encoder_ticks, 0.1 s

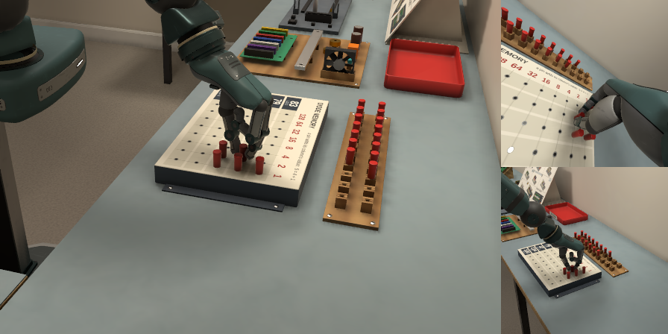R joints 26 16 120 7 0, 531 -218 51, 0 0 -100, 90 -44 0, 1, tips 15 36 124, 16 58 126, 7 45 62. Torso joints 485. Camera 631 -936 447, -11 86 -51, 99 15 4
2349,2228,3408,2132,2046,1,15,36,124,16,58,126,7,45,62,485

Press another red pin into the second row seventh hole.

2350,2222,3404,2143,2045,4,15,34,124,16,60,125,6,44,63,485
